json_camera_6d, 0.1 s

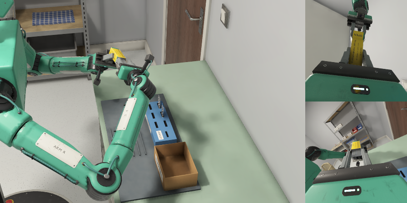R -109 -153 1636, -37 -51 78, 86 14 50, 34. L -144 -180 1704, 51 -7 -86, 85 15 50, 36. Base. Camera 1214, 2 -79 -61
{"right": {"position": [-0.109, -0.153, 1.636], "rotation": [0.360, -0.849, -0.387, 0.857, 0.136, 0.497], "gripper": 0.034}, "left": {"position": [-0.144, -0.180, 1.704], "rotation": [-0.090, 0.986, -0.137, 0.853, 0.147, 0.500], "gripper": 0.036}, "base": [0.000, 0.000, 0.000]}

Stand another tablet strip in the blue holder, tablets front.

{"right": {"position": [-0.098, -0.143, 1.615], "rotation": [0.359, -0.849, -0.388, 0.857, 0.136, 0.497], "gripper": 0.032}, "left": {"position": [-0.144, -0.180, 1.704], "rotation": [-0.090, 0.986, -0.137, 0.853, 0.147, 0.500], "gripper": 0.031}, "base": [0.000, 0.000, 0.000]}
